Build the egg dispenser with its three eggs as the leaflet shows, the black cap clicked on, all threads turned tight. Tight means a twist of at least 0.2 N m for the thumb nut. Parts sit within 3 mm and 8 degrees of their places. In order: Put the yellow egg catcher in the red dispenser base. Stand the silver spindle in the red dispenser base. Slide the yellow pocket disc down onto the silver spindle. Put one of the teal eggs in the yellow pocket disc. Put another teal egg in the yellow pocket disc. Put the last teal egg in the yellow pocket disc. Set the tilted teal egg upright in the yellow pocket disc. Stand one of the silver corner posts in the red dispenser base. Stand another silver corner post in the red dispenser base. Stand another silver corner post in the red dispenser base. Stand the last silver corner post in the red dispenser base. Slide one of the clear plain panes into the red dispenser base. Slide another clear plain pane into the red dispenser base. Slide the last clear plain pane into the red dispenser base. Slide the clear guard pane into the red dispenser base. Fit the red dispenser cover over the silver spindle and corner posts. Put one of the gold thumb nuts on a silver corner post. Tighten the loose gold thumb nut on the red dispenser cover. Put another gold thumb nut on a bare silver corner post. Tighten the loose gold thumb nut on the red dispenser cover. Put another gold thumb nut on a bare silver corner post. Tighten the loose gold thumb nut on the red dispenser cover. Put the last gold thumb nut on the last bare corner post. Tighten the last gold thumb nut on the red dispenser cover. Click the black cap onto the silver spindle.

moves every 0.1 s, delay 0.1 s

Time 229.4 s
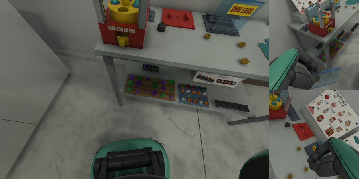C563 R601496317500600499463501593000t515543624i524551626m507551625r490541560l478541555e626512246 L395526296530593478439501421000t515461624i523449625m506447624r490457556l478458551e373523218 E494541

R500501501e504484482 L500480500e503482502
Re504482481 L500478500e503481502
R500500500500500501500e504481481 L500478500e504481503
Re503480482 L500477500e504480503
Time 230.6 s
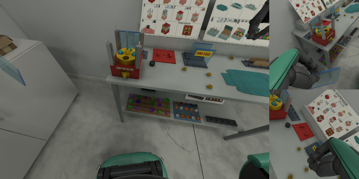C553 R598534334500600499463501593000t515543624i524551626m507551625r490541560l478541555e628527243 L393536312530593478440501420000t515461624i523449625m506447624r490457556l478458551e376537237 E494541

R500499499e502478488 L500483500e504479500
Re501481490 L500485500e504483501
Re501485493 L500487501e504487503
R500500500e501489495 L500489501e503490503
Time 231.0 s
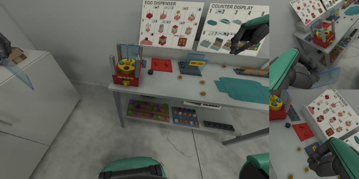C550 R597546339500600499463501593000t515543624i524551626m507551625r490541560l478541555e628529243 L392541317530593478440501420000t515461624i523449625m506447624r490457556l478458551e377541242 E494541

Re500491496 L500491501499500500500e503492503
R500498500 L500492500e503494503
L500493500e503497503
L500495500e502499503
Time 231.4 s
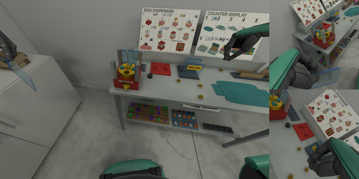C549 R597551341500600499463501593000t515543624i524551626m507551625r490541560l478541555e628530243 L392542320530593478440501420000t515461624i523449625m506447624r490457556l478458551e378543245 E494541

L500498500e502502503
Le501501502
hold
hold
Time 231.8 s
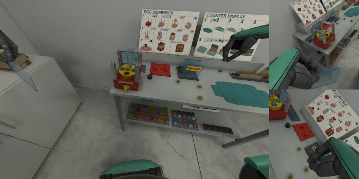C548 R597552342500600499463501593000t515543624i524551626m507551625r490541560l478541555e628530243 L392542320530593478440501420000t515461624i523449625m506447624r490457556l478458551e379544247 E494541

hold
B502500500
B506500500
B512500500
B518500500
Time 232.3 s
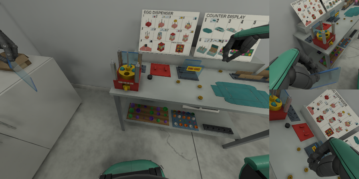C548 R597552342500600499463501593000t515543624i524551626m507551625r490541560l478541555e628530244 L392542320530593478440501420000t515461624i523449625m506447624r490457556l478458551e379544247 E494541

B524499499
B530499499
B534499499
B537500500
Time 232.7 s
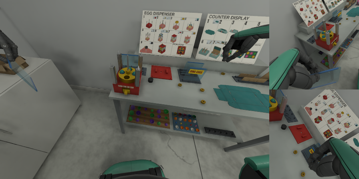C548 R597552342500600499463501593000t515543624i524551626m507551625r490541560l478541555e628530244 L392542320530593478440501420000t515461624i523449625m506447624r490457556l478458551e379544247 E494541

B539499500
B541499499
B541499499
B541500499
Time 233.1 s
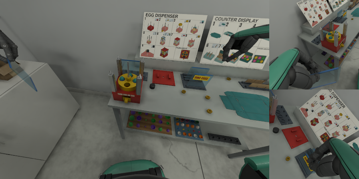C548 R597552342500600499462501593000t515543624i524551626m507551625r490541560l478541555e628530244 L392542320530593478440501420000t515461624i523449625m506447624r490457556l478458551e379544247 E494541

B539499499
L500499499 B537499499
Lt504481492i497512495 B533499500
B529500500
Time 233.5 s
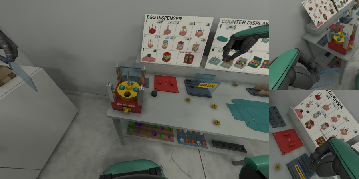C548 R597552342500600499463501593000t515543624i524551626m507551625r490541560l478541555e628530243 L392542320530593477440500420000t515461624i523449625m506447624r490457556l478458551e379544246 E494541

B523500499
B518500499
B511500500
B505500500
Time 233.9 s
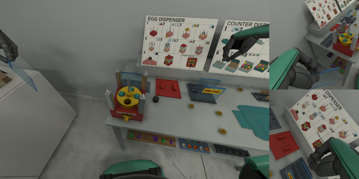C549 R597552342500600498463501593000t515543624i524551626m507551625r490541560l478541555e628530243 L392542320530593477440500420000t515461624i523449625m506447624r490457556l478458551e379544246 E494541

hold
hold
hold
hold
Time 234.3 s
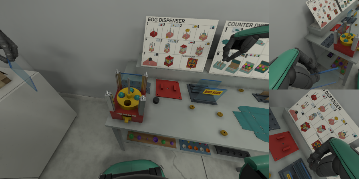C548 R597552342500600499463501593000t515543624i524551626m507551625r490541560l478541555e628530244 L392542320530593478440501420000t515461624i523449625m506447624r490457556l478458551e379544247 E494541

L509498502500503500500e501499502
L521496502500507500500e501495504
L532494502500510500500
L540493503499512499500e507497515
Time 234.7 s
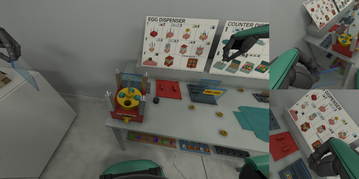C548 R597552342500600499463501593000t515543624i524551626m507551625r490541560l478541555e628530243 L396542321529593476436500423000t515461624i523449625m506447624r490457556l478458551e379543248 E494541

L544493504499514499500e509496518
L545492504499514499500e511496521
L545493504499514499500e512496521
L545492503499514499500e513494521
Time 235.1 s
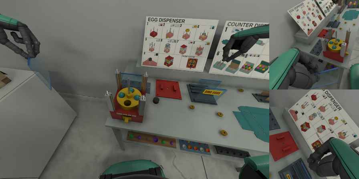C548 R597552342500600499463501593000t515543624i524551626m507551625r490541560l478541555e628530243 L413539322524592470422500437000t515461624i523449625m506447624r490457556l478458551e383542255 E494541

L545492503500514499500e515494522
L545492503500514499500e516491522
L545493504499514499500e519491523
L544493504499514499500
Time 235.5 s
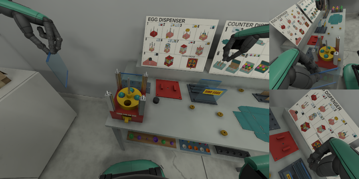C548 R597552342500600499463501593000t515543624i524551626m507551625r490541560l478541555e628530243 L432536324518592464411500455000t515461624i523449625m506447624r490457556l478458551e389539265 E494541

L545493503499514499500e524491524
L545493503500513499500e524487523
L545492503500513499500e527488522
L545493503500514499500e532489523
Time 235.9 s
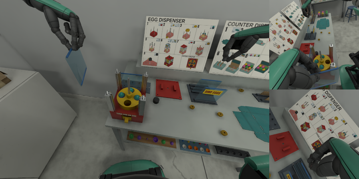C548 R597552342500600499463501593000t515543624i524551626m507551625r490541560l478541555e628530243 L448534325512591460404500472000t515461624i523449625m506447624r490457556l478458551e399534275 E494541

L545493503499514499500e533485520
L542494503499513499500e533483518
L534499502500511499500
L525505501500508500500
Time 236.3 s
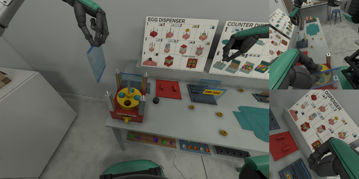C548 R597552342500600499463501593000t515543624i524551626m507551625r490541560l478541555e628530243 L469530327504590457400501494000t515461624i523449625m506447624r490457556l478458551e413528284 E494541

L514512500500504500500
L505516500
L500518500
L499515500
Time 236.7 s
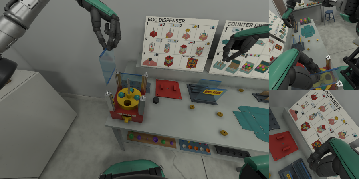C548 R597552342500600499463501593000t515543624i524551626m507551625r490541560l478541555e628530243 L476534328500590457400501502000t515461624i523449625m506447624r490457556l478458551e418530287 E494541

L500509500
hold
hold
hold
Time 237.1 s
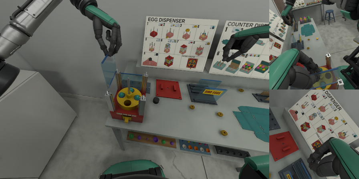C548 R597552342500600499463501593000t515543624i524551626m507551625r490541560l478541555e628530243 L476539328500590457400502502000t515461624i523449625m506447624r490457556l478458551e417532286 E494541

L499504499
L500507498499500500500
L500506499
hold
